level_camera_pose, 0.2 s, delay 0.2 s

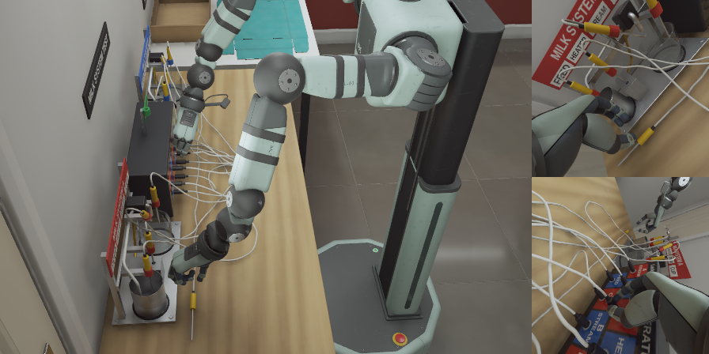R -212 941 1108, -33 94 3, -7 1 -100, 0, tips 14 31 103, 16 49 104, 6 38 52, -8 31 50. L -149 957 713, 1 100 -1, 100 -1 5, 21, tips 13 -23 104, 20 -57 105, 5 -56 105, -9 -33 55. Base. Camera 1039, 1 68 73, 100 -1 0
R447735527467594503493501400000t500500500i500500500m500500500r500500500 L463739428501600499600499505021t500500500i500500500m500500500r500500500 B500500500

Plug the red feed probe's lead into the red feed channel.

R446735527466594504493501400000t501513495i501487494r500501500 L462739428502600499600498505022
